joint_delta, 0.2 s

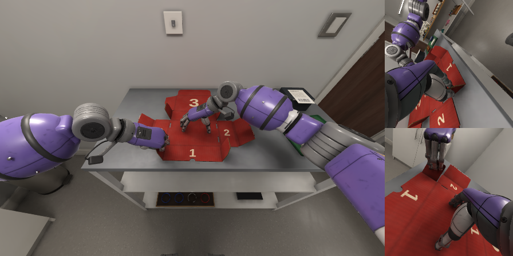R joints 92 28 -68 80 90 -63 -44, 550 -16 15, 2 3 -100, 11 99 3, 96, tips 15 -10 123, 21 102 125, 4 104 125, -13 103 121. L joints 78 62 -60 126 76 -52 -40, 437 122 47, 35 0 -94, -1 100 -1, 0, tips 16 -40 124, 21 -53 126, 4 -53 125, -13 -50 122. Torso joints 385. Base. Head 0 48. Camera 177 0 443, 67 0 -74, 0 -100 0

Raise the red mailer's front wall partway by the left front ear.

R493491490478495497489487t498507502m500491503r500500500 L502498500496501497500501t503475488i498515493m500505498r501506497 B500500500
